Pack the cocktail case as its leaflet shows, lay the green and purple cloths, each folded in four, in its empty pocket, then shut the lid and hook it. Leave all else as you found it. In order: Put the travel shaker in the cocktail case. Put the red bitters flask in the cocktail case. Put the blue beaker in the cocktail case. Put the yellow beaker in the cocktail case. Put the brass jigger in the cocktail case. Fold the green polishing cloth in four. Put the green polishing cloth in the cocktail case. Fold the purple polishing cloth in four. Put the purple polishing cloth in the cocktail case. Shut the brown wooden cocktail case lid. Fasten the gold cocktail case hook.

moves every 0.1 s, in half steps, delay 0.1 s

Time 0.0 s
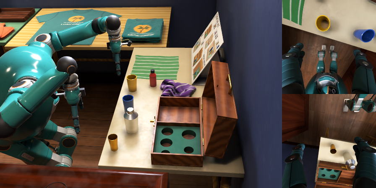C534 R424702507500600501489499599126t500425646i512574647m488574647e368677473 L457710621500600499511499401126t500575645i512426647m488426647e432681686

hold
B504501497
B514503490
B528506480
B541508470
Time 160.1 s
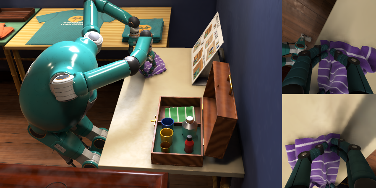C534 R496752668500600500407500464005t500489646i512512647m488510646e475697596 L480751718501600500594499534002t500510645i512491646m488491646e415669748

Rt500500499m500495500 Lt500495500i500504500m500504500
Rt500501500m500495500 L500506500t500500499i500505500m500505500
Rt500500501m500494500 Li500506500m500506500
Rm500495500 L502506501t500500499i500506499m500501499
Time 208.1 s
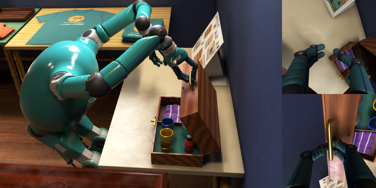C534 R539682538557582492419558511000t500497643i512504645m488503646e449662501 L514708617538592497567470433022t500520646i512481647m488481647e491662693

R410538510501500506500m500490495 L477522452515522486500
R414546511501498506500 L477522452515522486500
R418552509501498506500 L477522452512522486500
R423558510501500506500 L476524454512524486500
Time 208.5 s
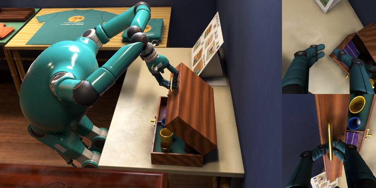C534 R521691540555583492417555511000t500497643i512504645m488503646e439664493 L510713607548588499552471420022t500520646i512481647m488481647e493662681

R430564510 L476524454515524486500e500494441
R435570509501500506500 L477522452515522486500e498494440
R444570507 L477522452513522485500e497498442
R452566506501500506500t500510495 L478524455513522485500e497502444
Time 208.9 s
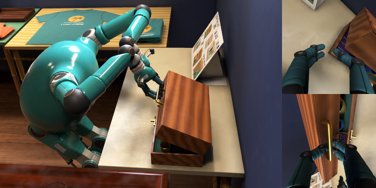C534 R506706542553585493416553511000t500496643i512504645m488503646e431668487 L505718597557582499534475410022t500520646i512481647m488481647e493661669

R464556506 L478524455513524485500e494502442
R472544505 L479522454514524488500
R481532503500498503500 L479522454514522488500
R485526504 L476522454513522485500
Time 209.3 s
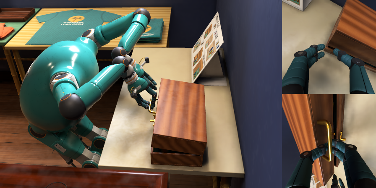C534 R499718543551586493415551512000t500496643i512503645m488503646e427671485 L501722588564577496518480404022t500520646i512481647m488481647e492661656

R489520502 L478522455513522485500
R491514503 L480520459512522486500
R493510503 L484516467510518490500
R493508503 L487512476507512493500
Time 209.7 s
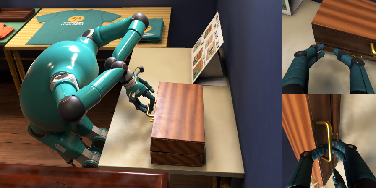C534 R496724544550586493415551511000t500496643i512503645m488502646e427672484 L496728577572569492498490400022t500520646i512481647m488481647e488663644

R493508503500500503500t500511494i500492496m500491496 L492506487502506497500
R493508503
R496506502
R496506502 L499500502500500500500
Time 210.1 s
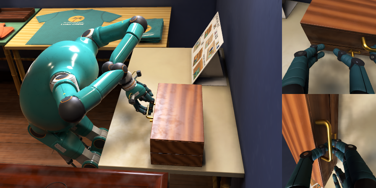C534 R496726544549587493414550512000t500496643i512503645m488502646e427673484 L495729574573567490492494400022t500520646i512481647m488481647e487664640

R496504502
R496502502
R496500502
hold
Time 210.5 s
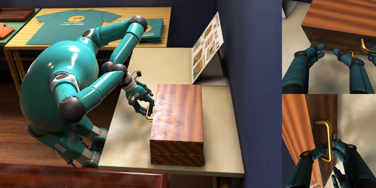C534 R495727544549587493414550512000t500496643i512503645m488502646e427673484 L495729574573567490492494401022t500520646i512481647m488481647e487664640

Rm500491495
hold
R497496500500500500500
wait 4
R499500502t500506497i500496498m500495498
R499502502t500501500i500499500m500499500
Rt500498500i500502500m500501500
Rt500497500i500503500m500503500
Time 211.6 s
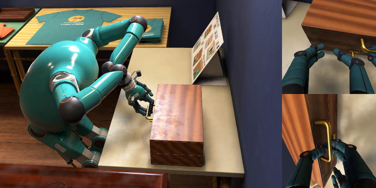C534 R495727544550587493414550512000t500494644i512503646m488503646e427673484 L494729574573567490492494401022t500520646i512481647m488481647e487664640

R499500502t500497500i500504500m500504500
Rt500492500i500509500m500511500
Rt500487501i500511501m500513501
Rt500491501i500510501
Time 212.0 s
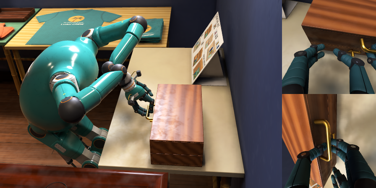C534 R495727544549587493414550512005t500488644i512509645m488510646e427673484 L494729574573567490492493401022t500520646i512481647m488481647e487664640

hold
Rt500497501
Rt500496501
Ri500501500
hold
R504498498t500495501
hold
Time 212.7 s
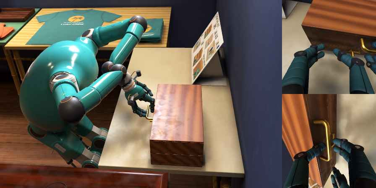C534 R494728544549587493414550512018t500483645i512518646m488518647e427673484 L494729574573567490492494401022t500520646i512481647m488481647e487664640

Rt500495502
hold
Rt500495502
R503494500t500494501
R497486500
R490474498t500494501 L499502494500502497500
R479460495 L492506487500504493500
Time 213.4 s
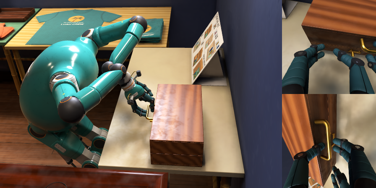C534 R494726544549587493414550512020t500480645i512518646m488518647e426673484 L494729574573567490492494401022t500520646i512481647m488481647e487664640

R477448481500502503500t500499500 L484514474501508488500
R480440462503504507500t500503499 L476524457503514482500
R488436440504504508500t500504499 L472532446503516478500
R495436423505506511500 L470534442503518475500
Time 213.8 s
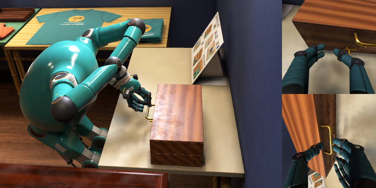C534 R490717541548587493414549513024t500477646i512518646m488518647e419672482 L492731570577562487488494401022t500520646i512481647m488481647e484666633

R500440412505508511500t500502500 L476532444502516477500
R507446410504508508500 L487532449501512484500
R512456406504508508500 L496530456501508491500
R517462402503508509500 L505526462
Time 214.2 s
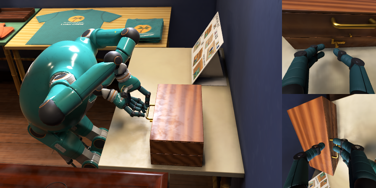C534 R489703522542591495411542519020t500481645i512518646m488518647e409673481 L487739556585548478475500403022t500520646i512481647m488481647e476671620

R519466403504510508500 L509522470
R519470406503510507500 L508514479
R516476421503508507500 L504508488
R512482445
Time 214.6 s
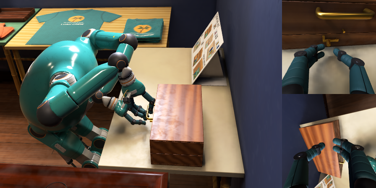C534 R492696504536593496410536526020t500481645i512518646m488518647e409674480 L488743550585547477473500404022t500520646i512481647m488481647e474676615

R507490469499504502500
R504496488
R501500498500500500500
hold
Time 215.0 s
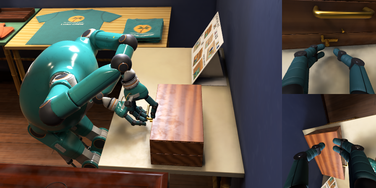C534 R494693493533594495410533529020t500481645i512518646m488518647e410673481 L488744549585547476473500404022t500520646i512481647m488481647e474677615

R500500500
L503500500
L508502499
L517502497
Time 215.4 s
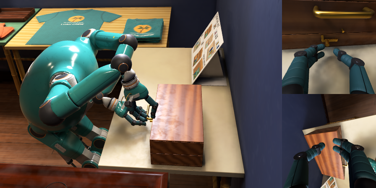C534 R495693493534594496410533529020t500481645i512518646m488518647e410673481 L488744549585547476473500404022t500520646i512481647m488481647e474676615

L525502496498500499500
L525500496
L518500498
L510500500
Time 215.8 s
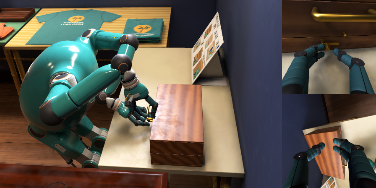C534 R495693493534594496410533529020t500481645i512518646m488518647e410673481 L492744548585547476473500404022t500520646i512481647m488481647e475677616

Li500499500
L506500499
Lt500495500i500504500m500505500
Lt500494500m500506500
Lt500494500m500506500
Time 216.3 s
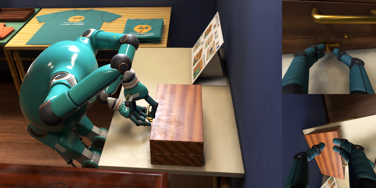C534 R494693493534594496410533529020t500481645i512518646m488518647e410673481 L493744548585547476473500404021t500520646i512482646m488481647e476677617

Lt500496500i500504501m500505500
Lt500497499i500500501m500502499
Lt500495498i500502499m500504498
Lt500499500i500501500m500501500
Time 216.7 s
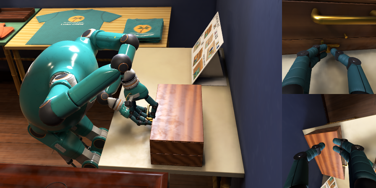C534 R494693493534594496410533529020t500481645i512518646m488518647e410673481 L494744548585546476473500404007t500512645i512488646m488489646e476677617

L501498498i500500501
L501492498t500497499i500502500m500501500
L501486496t500494497i500504498m500504498
L500482493t500496498i500502499m500503499
L500480490t500498499m500502499
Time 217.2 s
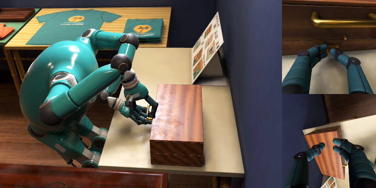C534 R495693493534594496410533529020t500481645i512518646m488518647e410673481 L494743548585546476473500404005t500510645i512489646m488489647e476676617

L499480487m500504499
L500482483m500506498
L498486479m500507497
L497490476t500498499i500501500m500506497
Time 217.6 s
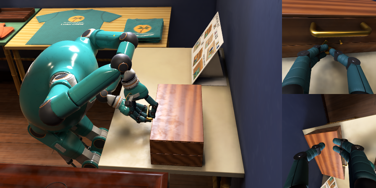C534 R494693493534594496410533529020t500481645i512518646m488518647e410673481 L494739546585546477474500404004t500509644i512490645m488486647e475675617

L497494473m500506498
L497498473
L496502478m500507498
L497506483
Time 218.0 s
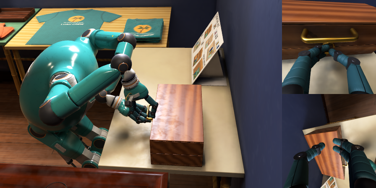C534 R494693493534594496410533529020t500481645i512518646m488518647e410673481 L493736542586546476474500404002t500508643i512493644m488485647e472675615

L498506486i500498501m500506498
Li500499500m500502499
Lt500501500m500499500
Lt500503500i500498500m500499500
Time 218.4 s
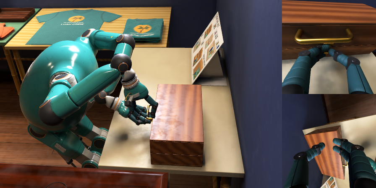C534 R494693493534594496410533529020t500481645i512518646m488518647e410673481 L493736539586546477474500404001t500507643i512493644m488484648e471675613

Lt500504500i500497500m500498499
hold
Lt500501500
L497506500i500498501m500501500
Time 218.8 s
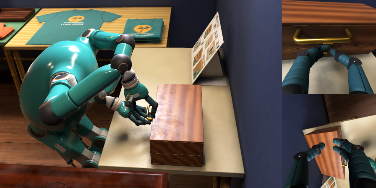C534 R494693493534594496410533529020t500481645i512518646m488518647e410673481 L493736538586546476473500404008t500511643i512492643m488481647e471676613

L496506502i500497501
L491506503i500497502
L485506504
L476506503i500497502
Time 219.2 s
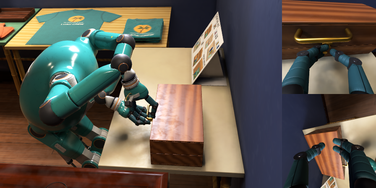C534 R495693493534594496410533529020t500481645i512518646m488518647e410673481 L493736539586546476473500404008t500511643i512491643m488481648e471675613

L471506504m500502499e487494491
L474506502m500503499
L482504502m500502500
Lt500503501i500498500
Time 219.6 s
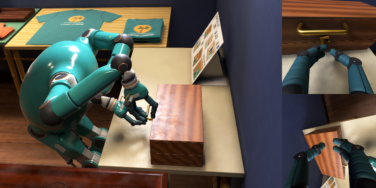C534 R494693493534594496410533529020t500481645i512518646m488518647e410673481 L487737540585546476473500404008t500511643i512489645m488482647e469674612

Lt500504502i500497501m500501500
Lt500504502i500497501
Lt500503501
Lt500505501i500496501m500499500
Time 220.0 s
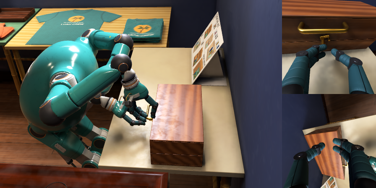C534 R495693493534594496410533529020t500481645i512518646m488518647e410673481 L487737540585546476473500404013t500515645i512486646m488483647e469674612

L499504504
L500508510
L506510516502500501500i500498500
L509512518
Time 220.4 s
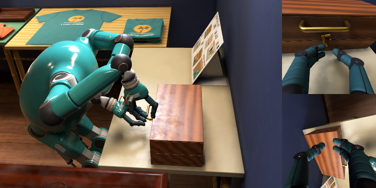C534 R495693493534594496410533529020t500481645i512518646m488518647e410673481 L487738541585547476473500404019t500519646i512483647m488483647e469675612

L516510511
L521504505
L519502501
L513500499
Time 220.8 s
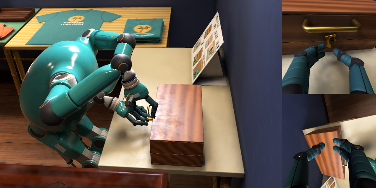C534 R495693493534594496410533529020t500481645i512518646m488518647e410673481 L491739543585547476473500404020t500519646i512482646m488482647e472675614

hold
L503500500
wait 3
L498500499
L498500496
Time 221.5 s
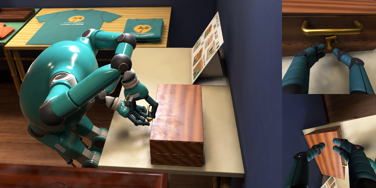C534 R495693493534594496410533529020t500481645i512518646m488518647e410673481 L492740543585547476473500404020t500519646i512482646m488482647e473675615

L499500494
L499500492
L499500492
L499500492
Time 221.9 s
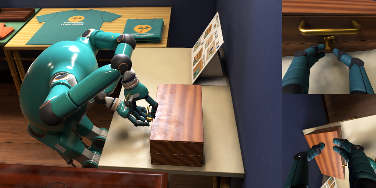C534 R495693493534594496410533529020t500481645i512518646m488518647e410673481 L492740542585547476473500404020t500519646i512482647m488482647e472675614

L500498490
L500498490
L497500493
L498500496i500502500
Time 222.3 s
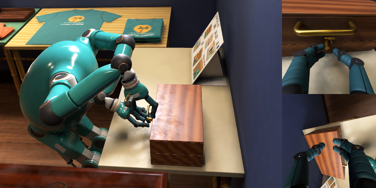C534 R495693493534594496410533529020t500481645i512518646m488518647e410673481 L491739540585547476473500404020t500519646i512481647m488482647e471676613

L500500497
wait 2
L497500500i500504499
L492500504i500505499
L483500510
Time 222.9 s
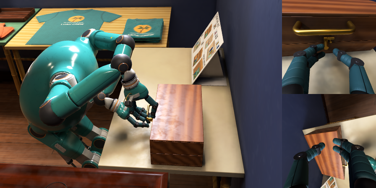C534 R495693493534594496410533529020t500481645i512518646m488518647e410673481 L491739540585547476473500404021t500519646i512480647m488482647e471676613

L476500517t500504500i500501499m500496500
L475498529t500505500i500497499m500495499
L480496542i500495500
L492494558i500495501m500497500
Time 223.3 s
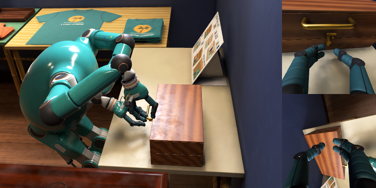C534 R494693493534594496410533529020t500481645i512518646m488518647e410673481 L487739544585547476473500404024t500522646i512482646m488480647e471675613

L501490569499498502500
L504484571497494505500i500498500
L504476568496490509500
L503466566494486515500
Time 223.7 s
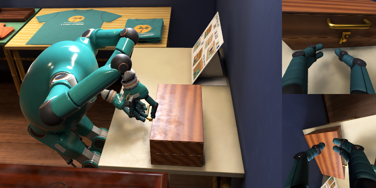C534 R495693493534594496410533529020t500481645i512518646m488518647e410673481 L486737557585548477474498403030t500524646i512477647m488477647e477670621

L504458564491482520500
L503456563488478524500e526468564
L502456560490478525500
L502454557490478522500
